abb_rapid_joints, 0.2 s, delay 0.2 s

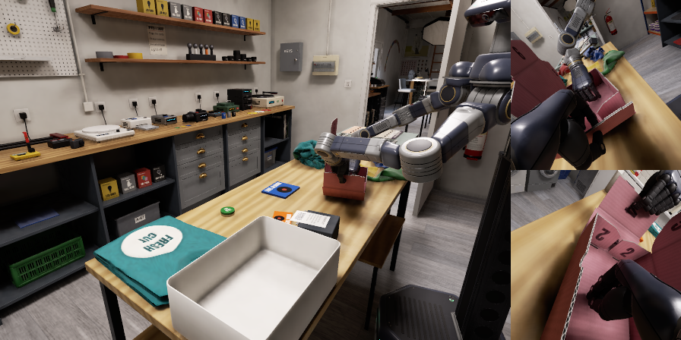R joints 49 63 -107 87 91 -44 -48, 445 -92 822, 1 1 -100, 21 98 1, 0, tips 14 43 123, 22 49 125, 5 49 124, -12 51 121, -28 53 109. L joints 45 66 -88 71 117 -76 -75, 461 116 918, -17 -19 -97, 9 97 -21, 0, tips 17 -33 108, 20 -47 107, 6 -45 63, -10 -43 56, -22 -41 51. Torso joints 616. Base. Camera 384 1221 1336, 36 -87 -33, -93 -38 -1
T_ROB_R: MoveAbsJ [49.4,63.0,-106.9,86.8,90.6,-43.8,-47.9], vmax, fine, tool0;
T_ROB_R: g_MoveTo 0.0;
T_ROB_R: Set_thumb [14.5,42.9,123.3];
T_ROB_R: Set_index [21.7,49.5,125.1];
T_ROB_R: Set_middle [4.7,48.6,124.3];
T_ROB_R: Set_ring [-12.3,51.2,121.2];
T_ROB_R: Set_little [-27.6,52.9,109.4];
T_ROB_L: MoveAbsJ [44.8,66.4,-88.0,71.2,116.9,-76.4,-75.1], vmax, fine, tool0;
T_ROB_L: g_MoveTo 0.0;
T_ROB_L: Set_thumb [17.0,-32.7,108.4];
T_ROB_L: Set_index [19.8,-47.0,106.8];
T_ROB_L: Set_middle [6.2,-45.4,62.6];
T_ROB_L: Set_ring [-9.9,-43.4,56.1];
T_ROB_L: Set_little [-21.7,-41.5,51.2];
Set_torso [615.8];
Set_base [0.0,0.0,0.0];

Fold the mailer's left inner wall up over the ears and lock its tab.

T_ROB_R: MoveAbsJ [49.2,62.2,-107.6,85.5,90.0,-43.6,-48.9], vmax, fine, tool0;
T_ROB_R: g_MoveTo 0.3;
T_ROB_R: Set_thumb [15.4,42.9,123.3];
T_ROB_R: Set_index [21.4,48.6,125.0];
T_ROB_R: Set_middle [3.7,49.7,125.4];
T_ROB_L: MoveAbsJ [44.8,66.9,-87.7,71.1,117.0,-76.9,-74.8], vmax, fine, tool0;
T_ROB_L: Set_thumb [17.4,-44.7,98.2];
T_ROB_L: Set_index [24.0,-31.7,92.6];
T_ROB_L: Set_middle [6.2,-45.3,62.6];
T_ROB_L: Set_ring [-10.0,-43.4,55.7];
T_ROB_L: Set_little [-21.4,-41.5,51.4];
Set_base [0.0,0.1,0.0];
